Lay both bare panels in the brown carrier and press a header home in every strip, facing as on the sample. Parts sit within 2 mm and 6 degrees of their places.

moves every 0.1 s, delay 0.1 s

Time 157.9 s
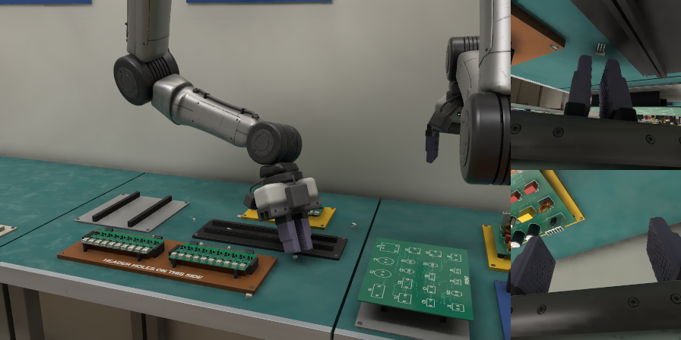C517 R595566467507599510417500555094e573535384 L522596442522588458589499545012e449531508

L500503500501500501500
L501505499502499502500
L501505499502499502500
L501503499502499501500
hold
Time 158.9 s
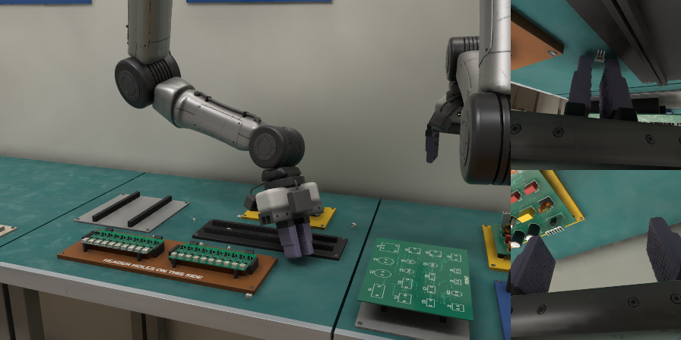C517 R595566467507599510417500555094e573535384 L522598441520590461589500546012e450532506

L500500500500500500497
hold
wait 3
L500497500
L499493500
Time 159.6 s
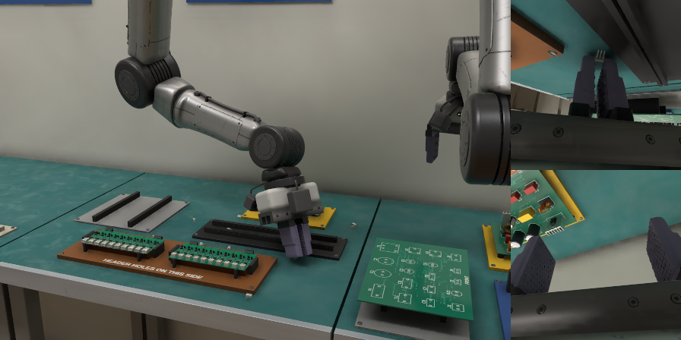C517 R595566467507599510417500555094e573535384 L522598441520590461589500546007e450532506

L497488500501496500500
L492484500502490501500
L482483499503478503500
L475485498505466504500
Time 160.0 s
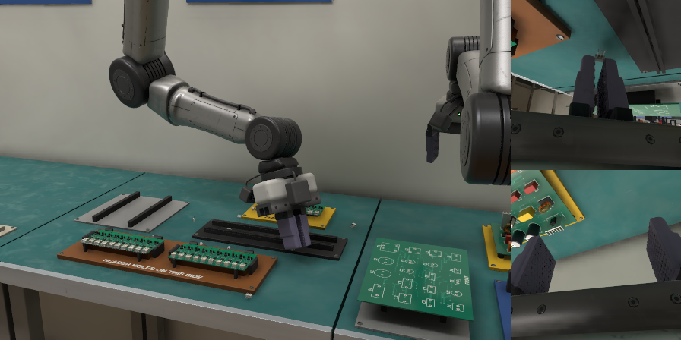C517 R595565467507599510417500555094e573535384 L521594441522590463587500550007e446532505

L469491498506459506500
L467497498505455507500
L466500499504454508500e458490452
L465501499503454509500e465488456
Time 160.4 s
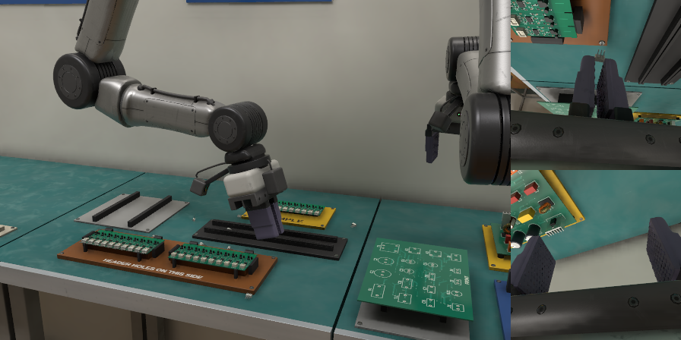C517 R595566467507599510417500555094e573535384 L510589441529594482551501586007e424531487

L466502499501454509500e470487459
L466502498499454509500e474486463
L466502499498454508500e477485468
L466502499497454508500e479484473
